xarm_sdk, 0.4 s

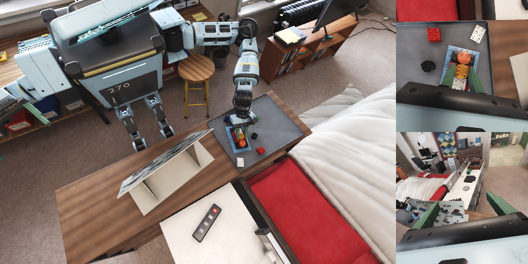R 387 -299 489, 86 39 -34, 42 -91 2, 110. L 501 389 65, 43 -13 -89, -29 -96 0, 30. Base. Camera 775 -24 896, -42 24 -87, 48 88 1
right.set_servo_cartesian([387.3, -299.0, 489.4, 176.1, -69.9, 28.5])
right.set_gripper_position(850)
left.set_servo_cartesian([501.2, 388.8, 64.9, 179.9, -26.9, -16.8])
left.set_gripper_position(231)
base.move(0.0, 0.0, 0.0)

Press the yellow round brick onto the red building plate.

left.set_servo_cartesian([501.3, 388.7, 53.3, 179.9, -26.9, -16.8])
left.set_gripper_position(4)
base.move(0.0, -0.1, 0.0)
